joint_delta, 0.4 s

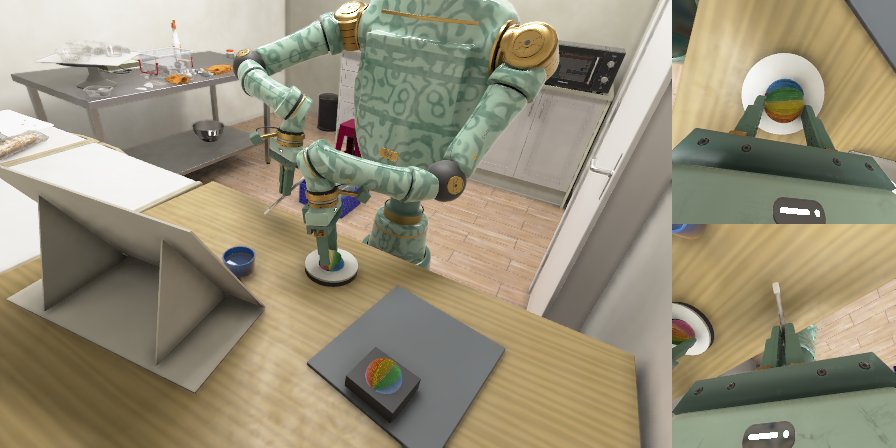R joints 65 40 -87 117 -154 102 57, 384 -142 95, 13 1 -99, -19 -98 -3, 6. L joints 34 -5 -37 78 126 148 91, 444 69 42, -1 20 -98, 90 43 8, 52. Torso joints 450. Base. Camera 967 501 554, -66 -53 -54, -66 75 7

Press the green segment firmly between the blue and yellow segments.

R514496496488511525504494 L504500500497501505498499
